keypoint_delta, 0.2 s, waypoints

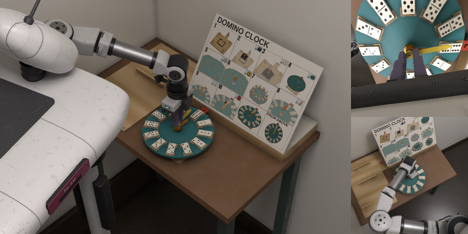R -14 1350 1343, 0 100 0, 55 0 84, 15. Base. Camera 1422, -1 70 71, 100 2 0

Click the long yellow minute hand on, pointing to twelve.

R500502500506499514494499486 B500500500
